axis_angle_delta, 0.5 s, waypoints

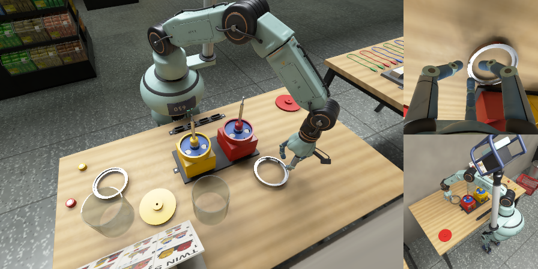R 536 275 63, -4 -7 -100, -30 -95 8, 35, tips 0 -25 147, 22 13 147, -22 13 146. Base. Camera 793 -185 718, -61 24 -76, 39 92 -3

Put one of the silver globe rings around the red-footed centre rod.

position: 0.5 -0.9 -5.0; rotation: 0.83 -0.37 0.43 0.6; gripper: 3.6; thumb: 0.0 0.0 0.0; index: 0.0 0.0 0.0; middle: 0.0 0.0 0.0
base: 0.0 0.0 0.0
